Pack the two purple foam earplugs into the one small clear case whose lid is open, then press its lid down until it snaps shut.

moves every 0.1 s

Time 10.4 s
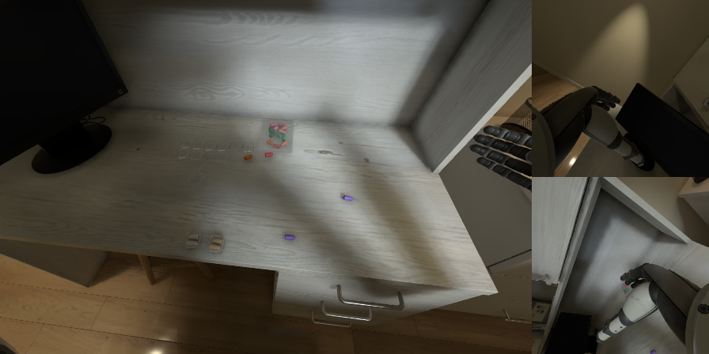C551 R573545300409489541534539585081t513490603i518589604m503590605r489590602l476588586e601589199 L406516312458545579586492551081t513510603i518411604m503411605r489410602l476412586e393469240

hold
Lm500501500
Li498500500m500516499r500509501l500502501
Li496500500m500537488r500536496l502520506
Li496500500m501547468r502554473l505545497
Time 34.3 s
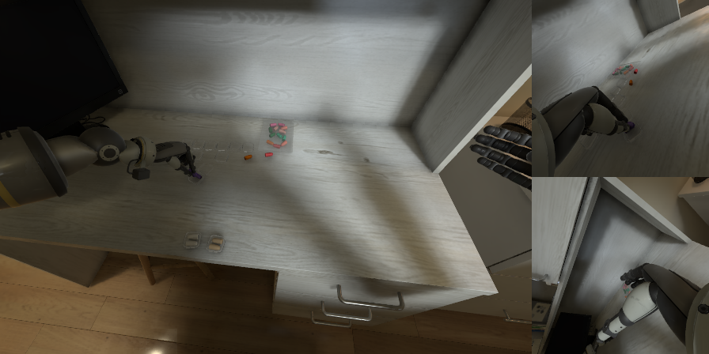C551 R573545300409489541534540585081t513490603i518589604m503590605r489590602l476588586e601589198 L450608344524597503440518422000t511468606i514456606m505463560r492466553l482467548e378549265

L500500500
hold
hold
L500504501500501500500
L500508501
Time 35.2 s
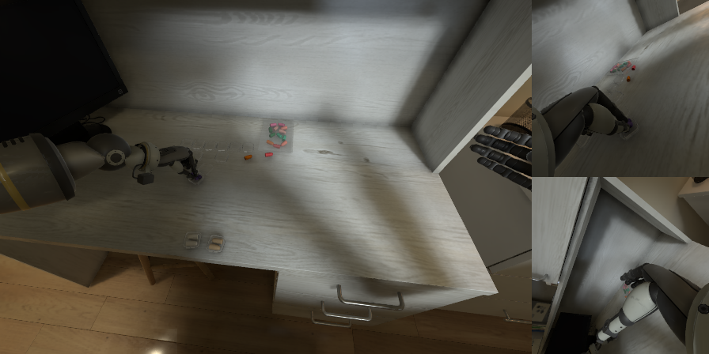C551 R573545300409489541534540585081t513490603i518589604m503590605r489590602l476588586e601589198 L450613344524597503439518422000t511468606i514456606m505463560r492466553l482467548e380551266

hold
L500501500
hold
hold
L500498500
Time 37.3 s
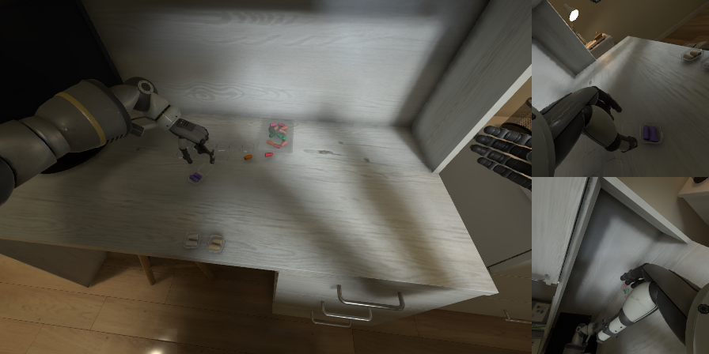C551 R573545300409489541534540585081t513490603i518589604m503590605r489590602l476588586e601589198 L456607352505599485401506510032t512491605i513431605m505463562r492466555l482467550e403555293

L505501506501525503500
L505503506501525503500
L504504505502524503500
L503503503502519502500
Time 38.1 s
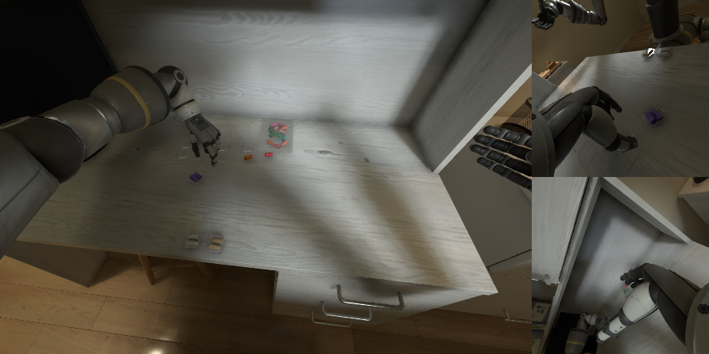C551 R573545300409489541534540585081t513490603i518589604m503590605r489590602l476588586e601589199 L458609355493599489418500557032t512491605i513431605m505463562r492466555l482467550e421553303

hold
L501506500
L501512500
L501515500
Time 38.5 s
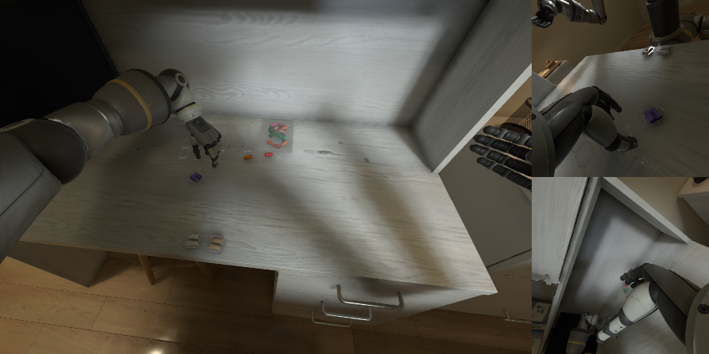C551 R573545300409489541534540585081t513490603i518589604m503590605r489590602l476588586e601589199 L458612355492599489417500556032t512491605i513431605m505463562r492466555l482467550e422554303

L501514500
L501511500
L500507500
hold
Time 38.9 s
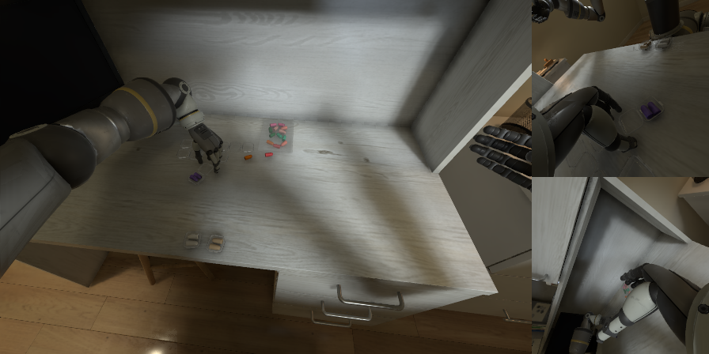C551 R573545300409489541534540585081t513490603i518589604m503590605r489590602l476588586e601589199 L458616355492599489417500556032t512491605i513431605m505463562r492466555l482467550e424556303

hold
hold
Lt500496500i500504501
Lt500493500i500507501
Lt500490500i500510500
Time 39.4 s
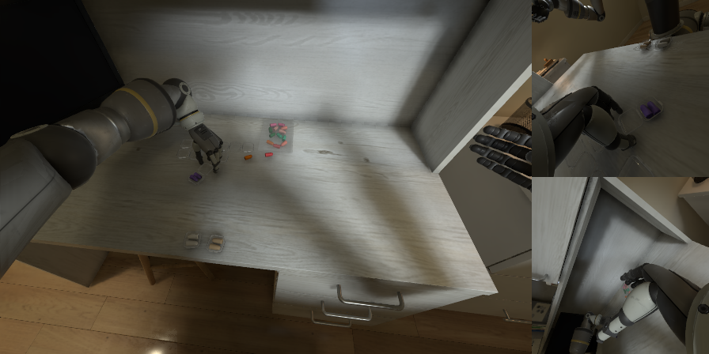C551 R573545300409489541534540585081t513490603i518589604m503590605r489590602l476588586e601589199 L458616355492599489417500556025t513487605i513436606m505463562r492466555l482467550e424556303

Lt500494500i500505500
Lt500496500i500505500
Lt500499499i500504499
Lt501495499i501508498m500500498r500500498l500500498
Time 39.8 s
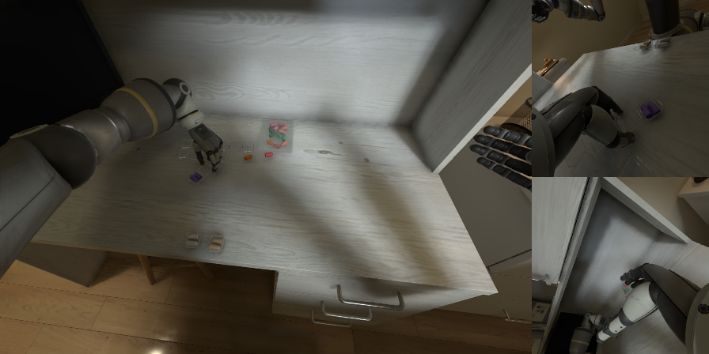C551 R573545300409489541534540585081t513490603i518589604m503590605r489590602l476588586e601589199 L458616355492599489417500556020t513484604i513440605m505463562r492466555l482467550e424556303

Lm500500497
L500499500502500498500t500493499r500500497l500500498
L500498499506500496500m500500497l500500498
L498497498511500493500r500500498e471500488
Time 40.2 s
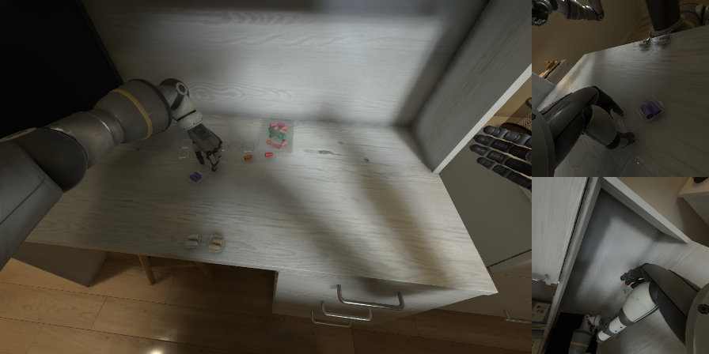C551 R573545300409489541534540585081t513490603i518589604m503590605r489590602l476588586e601589199 L458616355496600495417500556020t512484604i513441605m505463558r492467552l482467547e421557302

L498496497514500490500m500500497r500500498l500500498
L497496496515501489500
L498496496516501489500
L498496497516500488500
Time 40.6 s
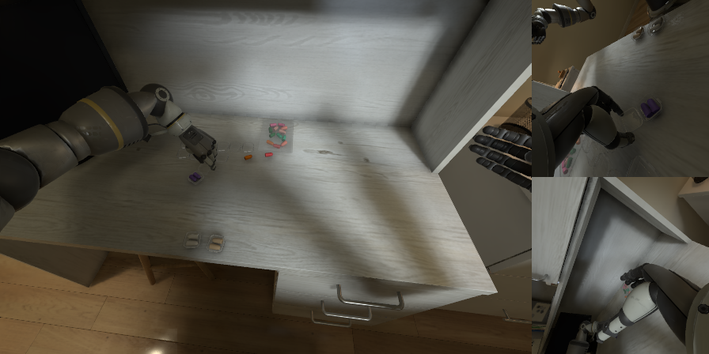C551 R574545300409489541534540585081t513490603i518589604m503590605r489590602l476588586e601589199 L458614354512598518418499557020t512484604i513440605m505463556r492467551l482467546e407558294

L497496496516500488500t501493499r500499499l500499499
L497497496516500489500
L497498496516500489500
L497498496515500489500e479503478
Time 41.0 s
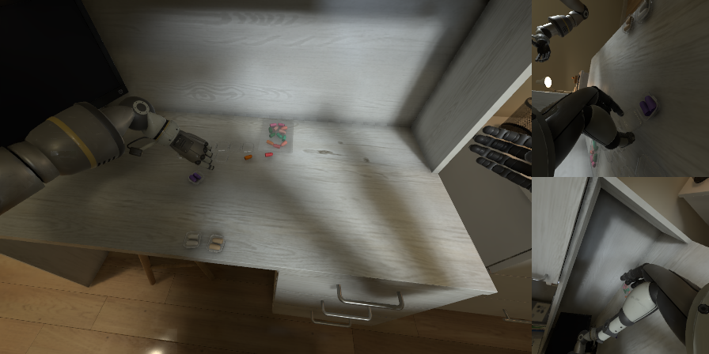C551 R574545300409489541534540585081t513490603i518589604m503590605r489590602l476588586e601589199 L457612354527587540418499557019t513484604i513440605m505463556r492466550l482466545e396561284

L497498495514500489500
L498499497511500492500
hold
L500500500
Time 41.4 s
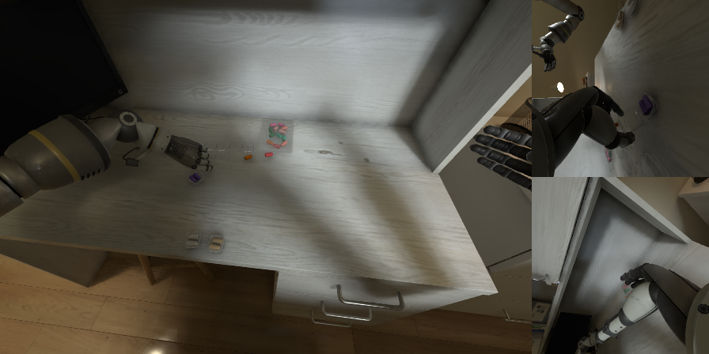C551 R573545300409489541534539585081t513490603i518589604m503590605r489590602l476588586e601589199 L457611353534579551418499557019t513484604i513440605m505463556r492466550l482466545e391561277

L500501500500500499500
hold
L500500500
Lt501494499i500505499r500499500
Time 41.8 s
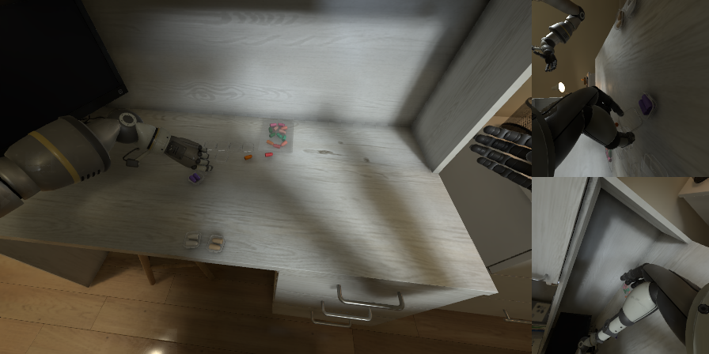C551 R573545300409489541534540585081t513490603i518589604m503590605r489590602l476588586e601589199 L457612353535578551417500557019t513484604i513440605m505463556r492466550l482466545e391562277

L500499499502500499500t500497500i500502500
L499499498505500497500t500501500i501500500r500501500
L498499498505500497500i501500500r500501500
L499500499504500497500t500501500i500499500
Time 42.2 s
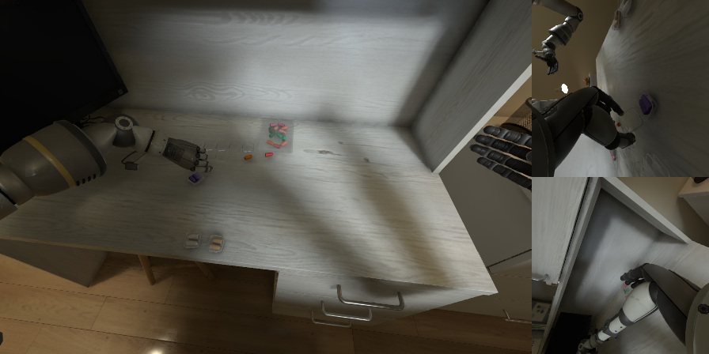C551 R574545300409489541534539585081t513490603i518589604m503590605r489590602l476588586e601589199 L456611352538574555418500557022t513485604i514439605m505463556r492466550l482466545e389562275

L500498500t500501500
L500495500t500502500i500498500
L500492500498496501500t500505500i500494500m500500501r500500501l500500501
L501491499494491502500t500508500i500490500m500500503r500500502l500501503
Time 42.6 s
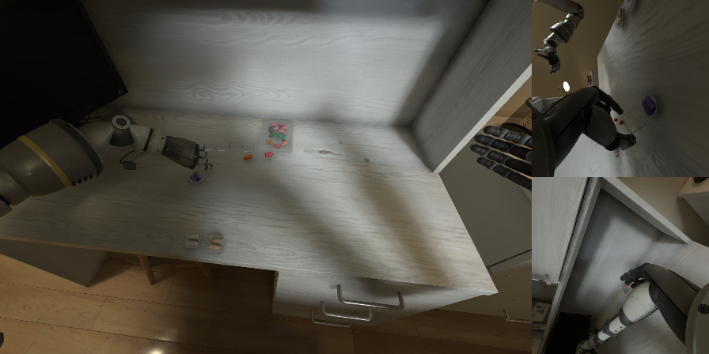C551 R573545300409489541534540585081t513490603i518589604m503590605r489590602l476588586e601589199 L456609352535575556415500553027t513489604i513435605m505463557r492466550l482466545e388562274

L501490499489485503500t500510500i499488500m500500505
L501490500486481504500t500511500i499488500r500500502l500501503
L500492499484479503500t500512500i500488500m500500503l501501502
L500493499483478502500t500512499i500489499r500500502l501500502e497486504
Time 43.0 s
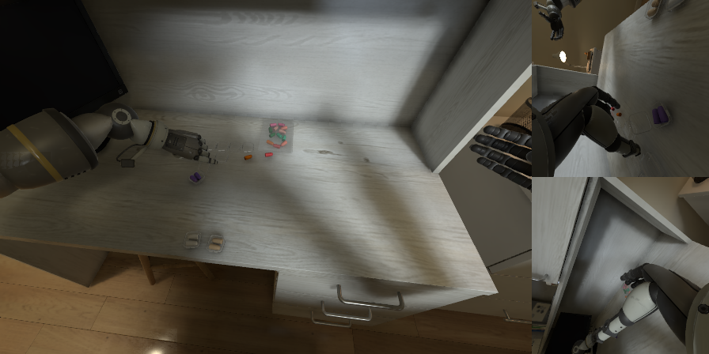C551 R573545300409489541534540585081t513490603i518589604m503590605r489590602l476588586e601589199 L456605351517587546404505527049t512503605i512419605m505463561r492466553l482467549e387557274

L500495499483478501500i500492499m500500501
L499496499483478499500i500496499r500500502l500500501
L498499499483478497500
L498499499483478496500
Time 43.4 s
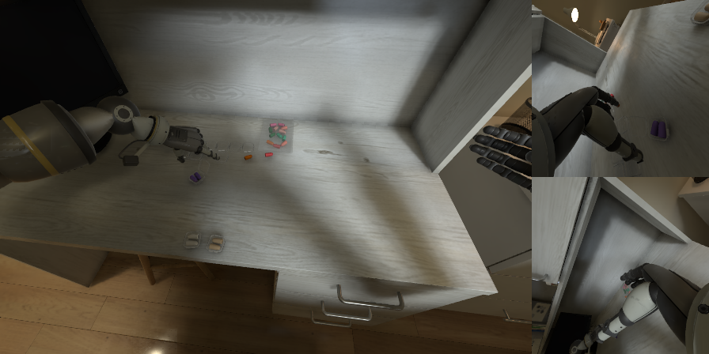C551 R574545300409489541534540585081t513490603i518589604m503590605r489590602l476588586e601589199 L455604351508596527401510493057t512508604i512413604m505463562r492466555l482467550e386553276

L499499499483479494500
L498500499484479493500
L497502499485479492500
L497503498485479491500
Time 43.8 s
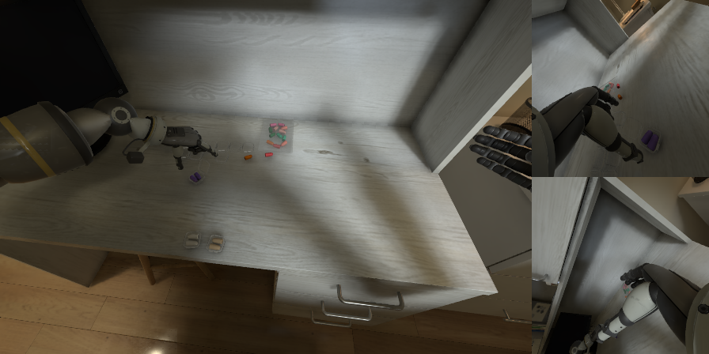C551 R574545300409489541534540585081t513490603i518589604m503590605r489590602l476588586e601589199 L454605349513599507410515460057t512508604i512413604m505463562r492466555l482467550e385553275

L498503499486479489500e495498494
L497504499488479488500
L497506499489479486500
L497508499490479485500
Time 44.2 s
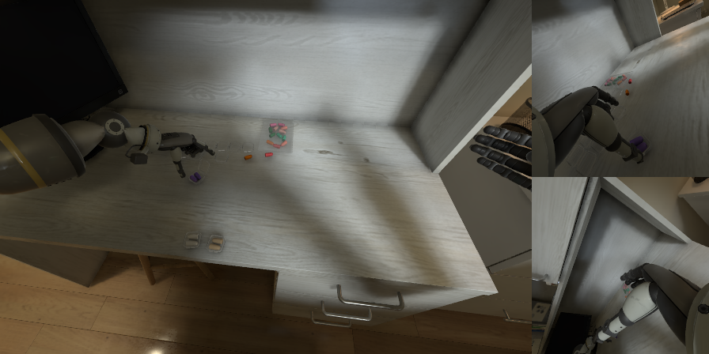C551 R573545300409489541534540585081t513490603i518589604m503590605r489590602l476588586e601589199 L454607348532595496430520431057t512508604i512413604m505463562r492466555l482467550e383553272

L498508499492482487500
L498506499495487491500
L499504500497493495500
L500502500
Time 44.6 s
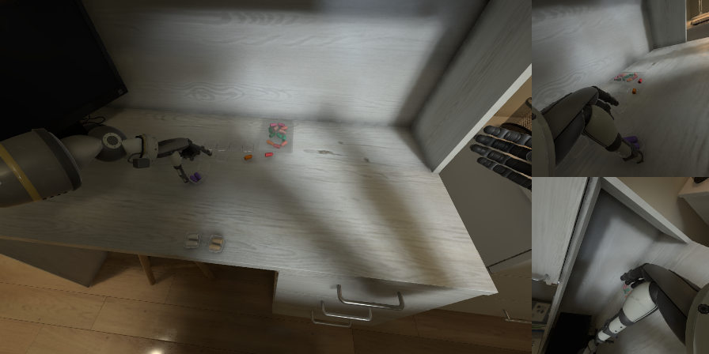C551 R573545300409489541534539585081t513490603i518589604m503590605r489590602l476588586e601589199 L453609348544590495445522419057t512508604i512413604m505463562r492466555l482467550e382554268

hold
hold
hold
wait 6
L501506501500501500500
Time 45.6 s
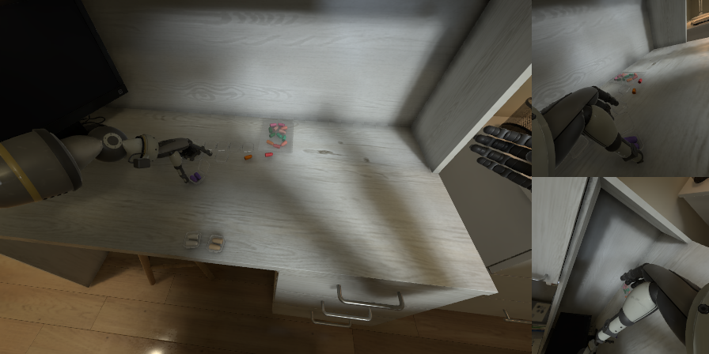C551 R573545300409489541534540585081t513490603i518589604m503590605r489590602l476588586e601589199 L454609348544590495445522419057t512508604i512413604m505463562r492466555l482467550e382555268

L501511502500503499500
L501513501
L500510501500501500500
L500505500
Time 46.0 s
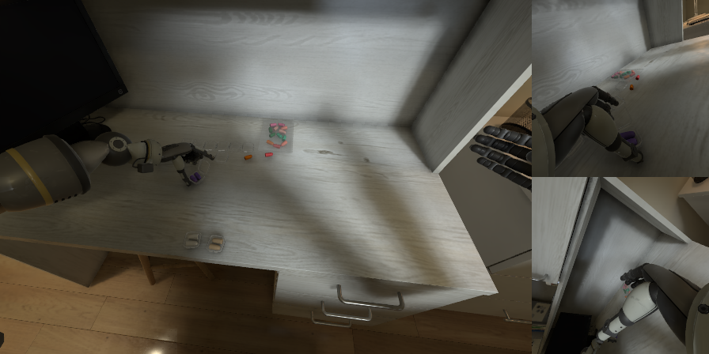C551 R573545300409489541534540585081t513490603i518589604m503590605r489590602l476588586e601589199 L454614349544590494443523421057t512508604i512413604m505463562r492466555l482467550e384558269

hold
hold
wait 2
L500499499503501498500t500495501i500505501
L499499498505501496500t500492501i500509501
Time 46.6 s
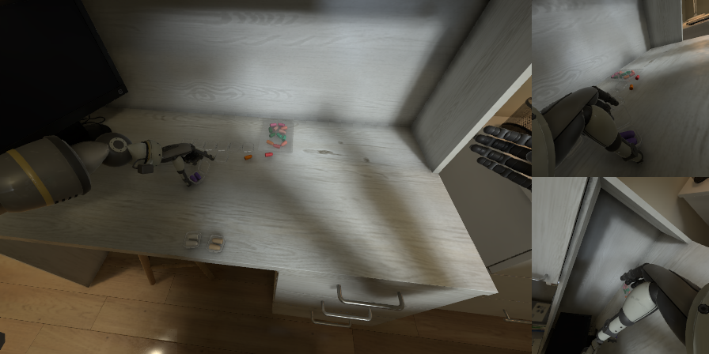C551 R573545300409489541534540585081t513490603i518589604m503590605r489590602l476588586e601589199 L454614349545589495443525422056t512507604i513414604m505463562r492466555l482467550e384559269

L498499497506500496500t500489501i500511501
L498499497506499496500t500489500i500511500
L498500496506500496500t500489500i500510500
L496500496506500495500t500489500i500511500
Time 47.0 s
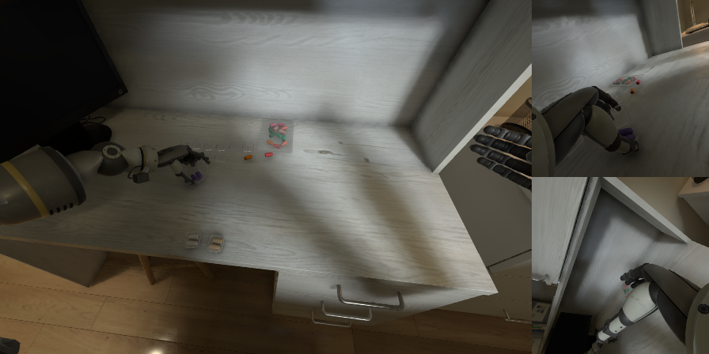C551 R573545300409489541534540585081t513490603i518589604m503590605r489590602l476588586e601589199 L453613348550587503445535424036t512494605i513428605m505463562r492466555l482467550e382561264

L496500495507500494500t500489500i500511500
L496500494508500494500t500495500i500501500
L497501494508500494500t500498499i500505499e500512486
L497501495507500494500t501493499i501510499m500500498r500500498l500500498
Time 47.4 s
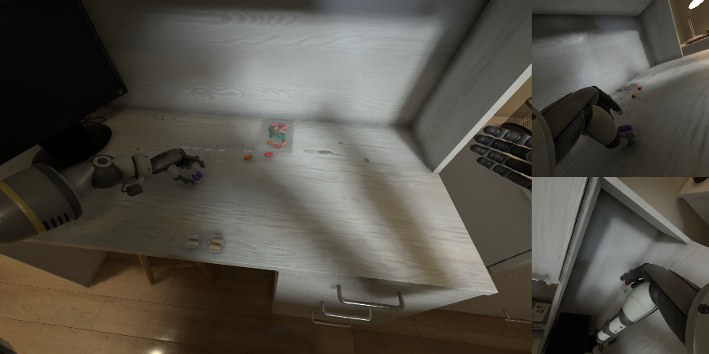C551 R573545300409489541534540585081t513490603i518589604m503590605r489590602l476588586e601589199 L452613345557581512448547429023t512485605i513435605m505463562r492466555l482467550e382566258

L497501496507500495500t500501500i500501500m500500501r500500501l500500501
L497501496506500496500t500498500i500500501m500500501l500500501
L498501497504500497500t500498500i500501500m500500501l500500501e505514489
L498501498502500498500t501492499i501509499m500500498r500500499l500500498
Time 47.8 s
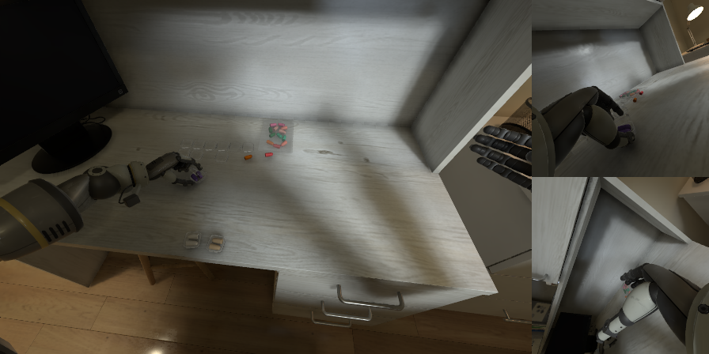C551 R573545300409489541534539585081t513490603i518589604m503590605r489590602l476588586e601589199 L451613344562576519451556433018t513483604i513439605m505464562r492466556l482467550e383572253

L499501499501500499500t500501500i500501500m500499500r499500500l501500500
Lt499502500i499497500m500500501
Lt499503501l500500501
hold
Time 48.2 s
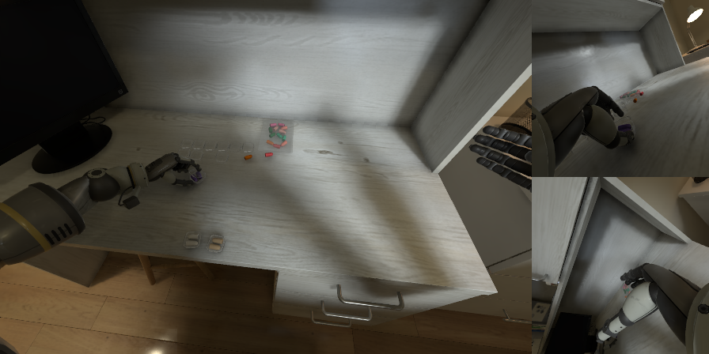C551 R573545300409489541534540585081t513490603i518589604m503590605r489590602l476588586e601589199 L450614344562575520452557434018t512482604i513440605m505463562r491466556l482467550e384573252

L500500500499500501500t500502500i500497500
L498496500495500504500
L495492499490500508500
L494493496486500510500
